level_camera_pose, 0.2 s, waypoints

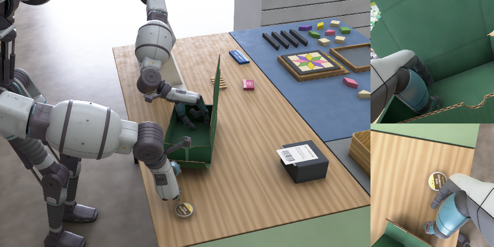R -55 882 939, 21 63 75, -1 76 -64, 20, tips 21 30 153, 23 86 154, 9 54 93. L 19 910 1288, 36 91 -20, -93 37 3, 17, tips 22 -34 152, 22 -88 155, 9 -54 93. Base. Camera 941, -2 58 82, 100 4 0
R486721485521563575499576436020t500500500i500500500m500500500 L505728572536591480407537503017t500500500i500500500m500500500 B500500500

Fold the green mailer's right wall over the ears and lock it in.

R487721487521562575500577436020m500501499 L504732572535591480407537503058t499542500m500500501
